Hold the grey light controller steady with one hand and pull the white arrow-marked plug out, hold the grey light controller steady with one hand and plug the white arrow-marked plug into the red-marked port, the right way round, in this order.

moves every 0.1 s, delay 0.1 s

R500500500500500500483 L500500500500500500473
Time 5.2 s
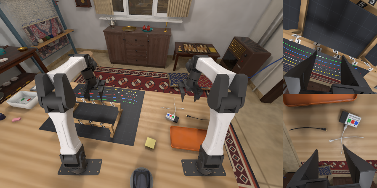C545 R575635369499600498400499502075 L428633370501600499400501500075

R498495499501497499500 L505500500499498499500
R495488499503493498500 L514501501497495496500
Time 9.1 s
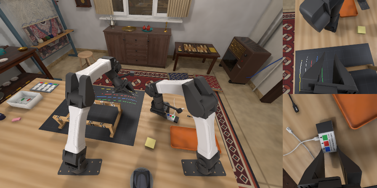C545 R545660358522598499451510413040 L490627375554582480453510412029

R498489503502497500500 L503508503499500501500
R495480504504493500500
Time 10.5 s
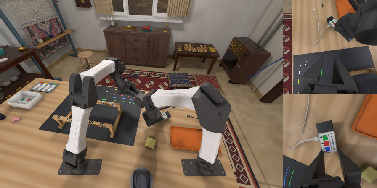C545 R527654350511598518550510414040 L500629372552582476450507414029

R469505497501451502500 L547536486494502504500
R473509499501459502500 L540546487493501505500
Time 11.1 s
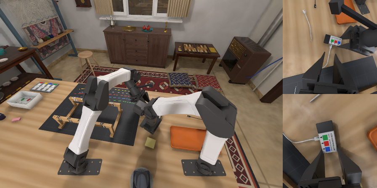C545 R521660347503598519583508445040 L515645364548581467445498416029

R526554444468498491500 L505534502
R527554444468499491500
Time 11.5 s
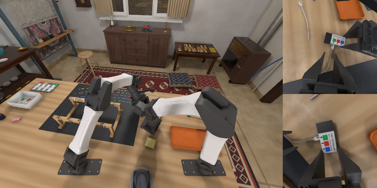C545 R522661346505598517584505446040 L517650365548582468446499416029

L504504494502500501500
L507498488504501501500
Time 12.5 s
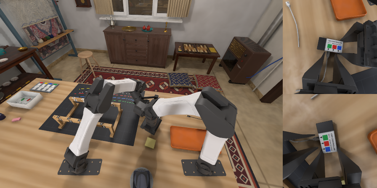C545 R522662346505598517584505447040 L521655357546584471443503418029

L500498502
L499510501501498502500
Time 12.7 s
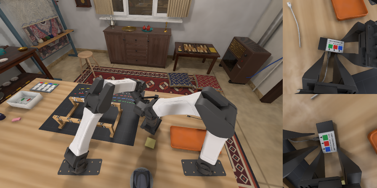C545 R522662346505598517584505447040 L521656358547584471443503418029

L497521500499498503500
L497526500499497504500
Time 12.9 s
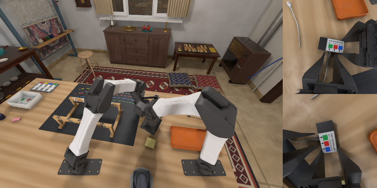C545 R522662346505598517585505447040 L521657358546584471443503418029

L498526501
L498524500
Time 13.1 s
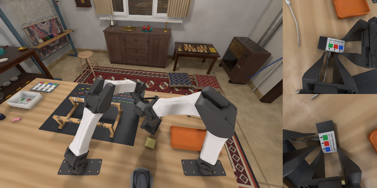C545 R522662346505598517585505447040 L521658358546584472444503417029

hold
hold
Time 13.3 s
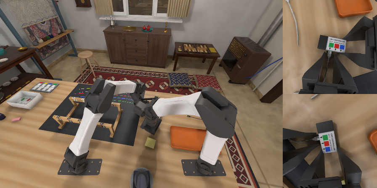C545 R522662346505598517585505447040 L521660358546584472444503417029

hold
L500507500499500501471
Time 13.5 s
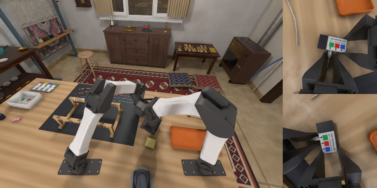C545 R522662346505598517585505447040 L521660358546584472444503417029

L500501500500500500500
L501500500
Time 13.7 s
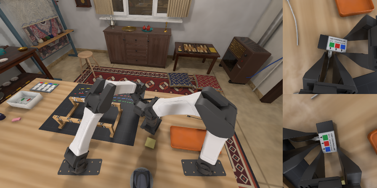C545 R522662346505598517585505447040 L521660358546584473445504417009

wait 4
R536548439467504488500 L493494513504497501500
R548547432465506483500 L486488526508495502500
R558546426463508479500 L480486534510493503500
R563545424462509477500 L476485538511492504500
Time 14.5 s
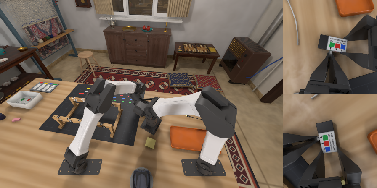C545 R522662346506599516585504447040 L521660359546585473445504417009

R553546429464508481500 L477485530509494502500
R540547436467505486500 L480485518506497500500
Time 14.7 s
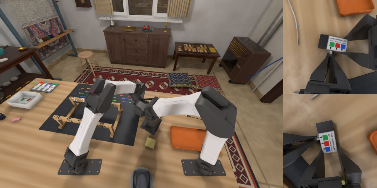C545 R523662346506599516585503447040 L520660360546585474446503416009

R530547442469503491500 L488486508504500498500
R522547446471502494500 L500489494502504497500
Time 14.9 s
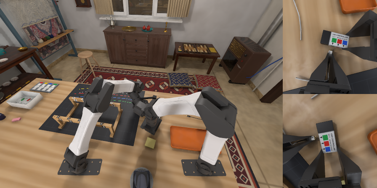C545 R522662346506599516585504447040 L517658363547585477448505415009

R521548447 L504495487500505498500
R521549447 L504498487
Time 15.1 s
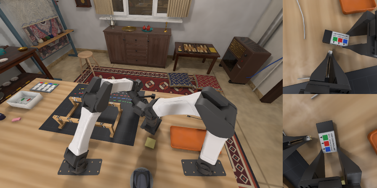C545 R522661346505599516585504447040 L518657362547585476446506416009

hold
hold
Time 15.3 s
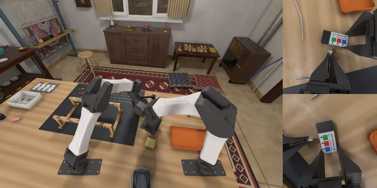C545 R522662346505599516585504447040 L518658361547585476446506416009

hold
L503494493501502497500
L504493492501503496500
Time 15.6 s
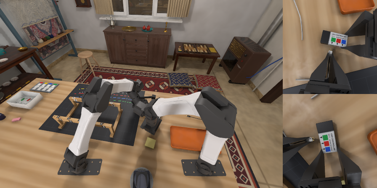C545 R522662346505599516585504447039 L518658361547585475446506416009

L503493490
L503492489501503496500
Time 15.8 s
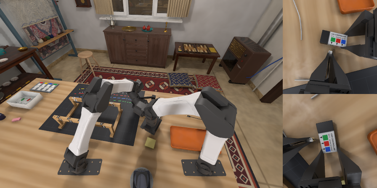C545 R522662346505599516585504447039 L518659360547585474445505416009

L502492489501503496500
L502492489501503496500
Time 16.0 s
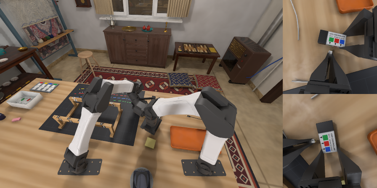C545 R522662346505599516585504447039 L517659359547584474445504417009

L502491491
hold
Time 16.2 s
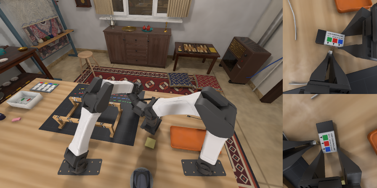C545 R522662346505599516585504447039 L517660357546584473445504417009

hold
hold
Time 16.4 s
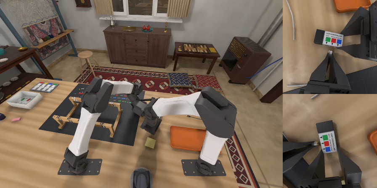C545 R522662346505599516585504447039 L517660357547584472444504417009

L506490496501501497500
L507490495500499497500
L509490494
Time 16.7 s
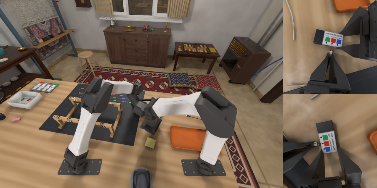C545 R522662346505599516585504447039 L517660357547584472444504417009

R520549447471501494500 L510490493
R511549452473500498500 L513487489499500496500
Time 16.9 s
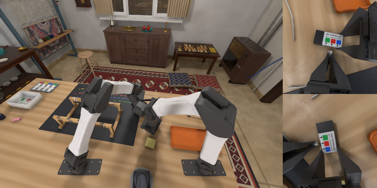C545 R522662346505599516585504447039 L518660356547584472445504417009

R502548457475499501500 L515485486498501494500
R500548458475498502500 L515485486
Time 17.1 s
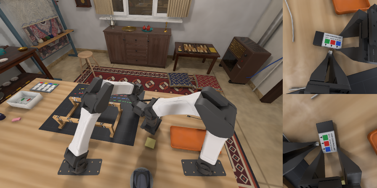C545 R522661346505598517585505447039 L518660356548583472445504417009

L514485486498502494500
R503550457
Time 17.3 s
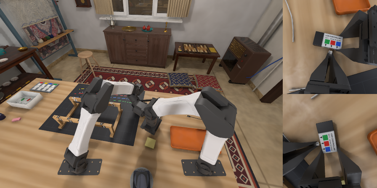C545 R521661346504598517585506447039 L518660356548583472445504416009

hold
R503550457 L513486486
R500550459475498502500 L511491480495504496500
R497549461476497503500 L508495474492505498500
R494549462477497504500 L507496469490506498500
R489548465478496506500 L508495465489507498500
R476545472481494511500 L516490463489508494500
R459540482485491518500 L526484459489509490500
R435531495492487527500 L539476448487512484500
R413521506497483535500 L550468437485514479500
R408519508499482536500 L551467434484515479500
R415521505497483534500 L547469438485514480500
R452535485487490520500 L533480458490509487500
R492548463477497504500 L516491480496504495500
R520550447471501494500 L504498495500500500500
R539549438467505486500 L495503505502498503500
R537541449473505487500 L494504507503497504500
R528531465481504490500 L496503505
R511517484491502496500 L500501501501499502500
R496505501500500502500 L504499496500500500500
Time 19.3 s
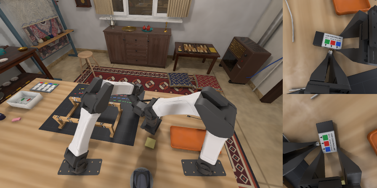C545 R521660347505598518585506447039 L518660356548583472446503416009

R493503504502500503500 L505498495
R493503504
L505499495
hold
R496508498498500502500 L504499493500501500500
R502528477486499501500 L502499482495503501500
R509547456475499499500 L499500471490505502500
R510551452472499498500 L498501467488506503500
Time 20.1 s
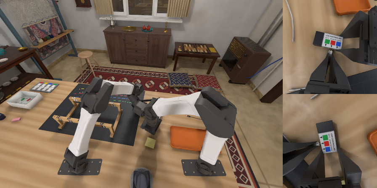C545 R521660347504598518585506447039 L518660355548583472446503416009

R511551452 L497501466488506503500
L498501468
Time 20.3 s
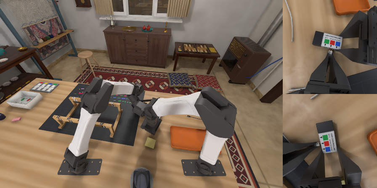C545 R521661347504598517585505447039 L518660354546583470445500416009

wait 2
R517550449472501496500 L495503491496504503500
R523550446470502494500 L492504509501503505500
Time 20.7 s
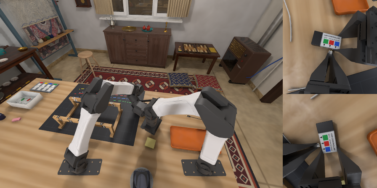C545 R522661346505598517585505447039 L518660354546583470445500416009

R524550446470502493500 L491503514502503506500
R523549446 L492502515
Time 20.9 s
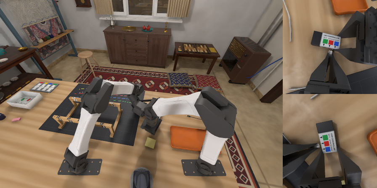C545 R522661346505598516585504447039 L517659355545584470444500417009

L496497508503501502500
L500492498502501499500
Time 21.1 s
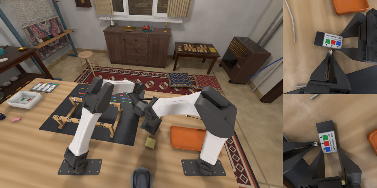C545 R522661346506599516585504447039 L517658357544585471444501417009

L502493494501500497500
L503495493
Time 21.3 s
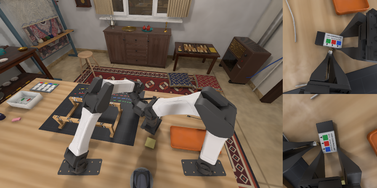C545 R522661346506599516585504447039 L517659357544585471444501417009

L503494494502500496500
L506492497
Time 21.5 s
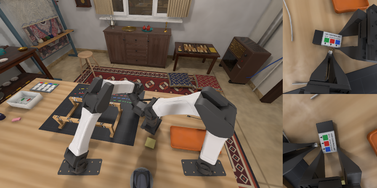C545 R522661346506599516585504447039 L517660355544585470444500417009

hold
hold
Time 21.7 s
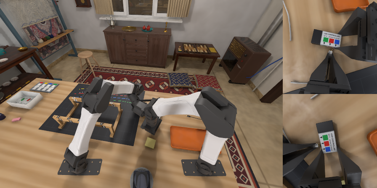C545 R522661346506599516585504447039 L517660355544585471444501417009

L507489498502499496500
L507489498
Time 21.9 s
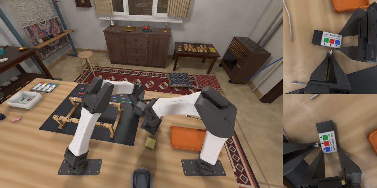C545 R522661346506599516585504447039 L517660356545585472444502417009

L508489497502499496500
R520549448471502495500 L510489497502499495500
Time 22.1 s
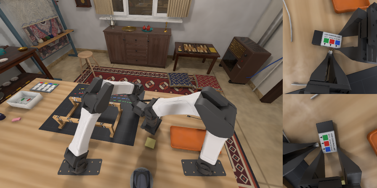C545 R522661346506599516585504447039 L518660355545585472444503417009

R511549453473500498500 L513486493501500494500
R502548459475499501500 L515485489499501493500
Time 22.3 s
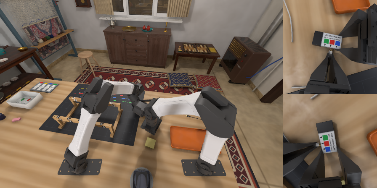C545 R522661346505599516585504447039 L518660355546584473444504417009

R500548460476498502500 L516484488499502493500
L515484488
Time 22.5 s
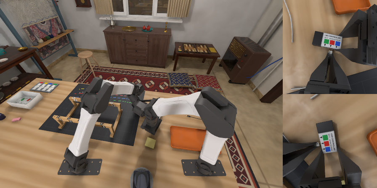C545 R522661346505598517585505447039 L518660355547584473445504417009

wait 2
R482546470480495509500 L521483478495505490500
R460541482485491518500 L529481466491508487500
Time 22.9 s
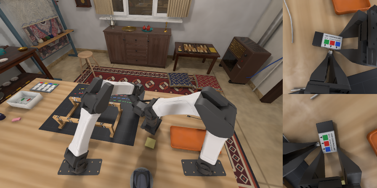C545 R521661346504598517585505447039 L519660355547584473444504417009

R434531496492487527500 L540474451487512483500
R412521508498483535500 L549468438484514479500
R408518510499482537500 L550467436483515479500
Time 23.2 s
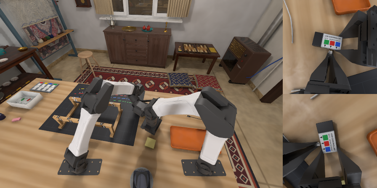C545 R521661346504598517585506448039 L520660354547584473444504417009

R415521507497483534500 L546470441484513480500
R453535487488490520500 L529481463490508488500
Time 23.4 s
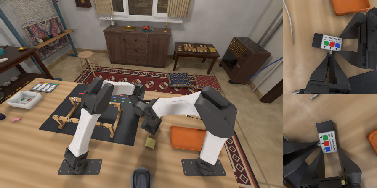C545 R521661347504598517585506448039 L521659354547584472443505418009

R493547465477497505500 L511493486495503495500
R521550449471501494500 L498500501499499500500
R539550440468505487500 L489505511502496504500
R536542450473505487500 L488506512502496505500
R525531464481503491500 L489505511
R508517485492502497500 L495503505501498502500
R494506501500500502500 L500500499500499501500
R491503504502500504500 L501500498500500500500
R492504504
hold
R493505503501500503500
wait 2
R497496504502501503500 L499492503501500498512
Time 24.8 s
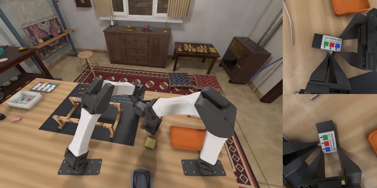C545 R522660347505598518585505447039 L520660355547584473444505417009

R500488506503503502500 L499485506503500497500
R500487506 L500483506
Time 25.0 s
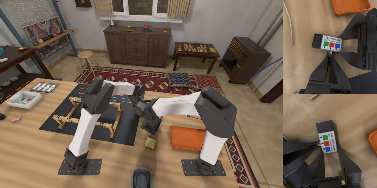C545 R522660347505598518585505447039 L519660355547584473444505417021

R500487506 L500482506
L500475505
L499466506503500496500
